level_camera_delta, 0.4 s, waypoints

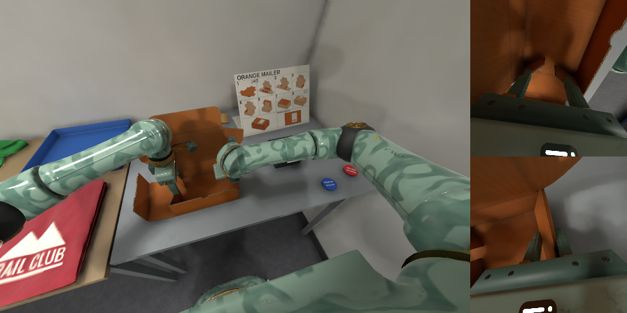R -22 499 343, -10 91 41, 97 -1 26, 28. L -203 460 286, -1 100 1, 25 2 -97, 65. Base. Head -16 49. Camera 549, 0 76 66, 100 0 0

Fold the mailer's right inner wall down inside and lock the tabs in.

R520517508505500483499 L500510499500500500499 B500500500
